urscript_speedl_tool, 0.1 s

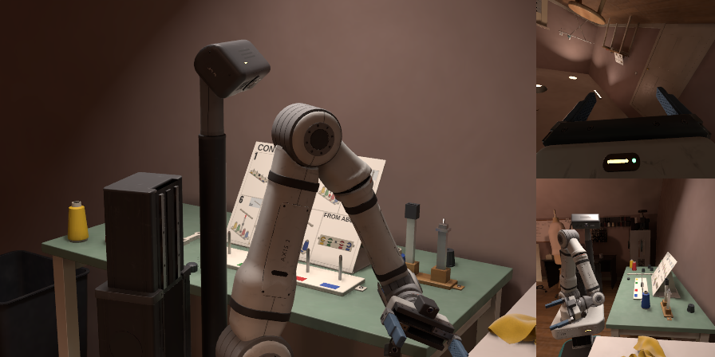R 267 546 1116, 7 7 -100, 91 41 9, 110. Base. Camera 655, 0 23 97, 100 -1 0

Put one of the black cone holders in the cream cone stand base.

speedl(in_tool([-0.034, 0.092, -0.112, -0.16, 0.13, 0.04]), a=5)
rq_move(93)
set_base([0.000, 0.000, 0.00])
